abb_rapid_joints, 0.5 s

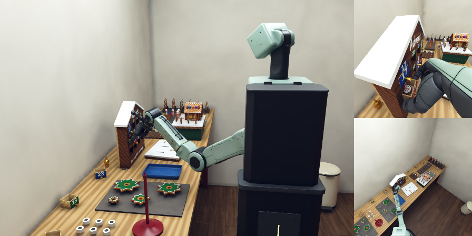R joints -60 50 75 -15 -77 67, 521 704 1018, -2 59 -81, 100 3 0, 43, tips 19 14 149, 20 99 150, 8 54 83, -13 50 73. Torso joints 545. Base. Camera -1072 160 1611, 95 17 -28, 17 -98 -2
MoveAbsJ [-59.5,50.0,75.0,-15.2,-77.4,67.1], vmax, fine, tool0;
g_MoveTo 43.4;
Set_thumb [19.1,13.6,148.7];
Set_index [19.8,98.6,150.3];
Set_middle [7.9,53.6,83.0];
Set_ring [-13.3,50.4,73.2];
Set_torso [545.1];
Set_base [0.0,0.0,0.0];

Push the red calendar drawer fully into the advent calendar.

MoveAbsJ [-57.2,48.8,80.7,-8.9,-84.1,62.9], vmax, fine, tool0;
g_MoveTo 43.1;
Set_thumb [19.3,13.8,148.7];
Set_index [19.9,99.0,150.3];
Set_middle [7.9,52.5,88.6];
Set_ring [-13.3,48.8,78.8];
Set_base [-0.1,0.0,0.0];
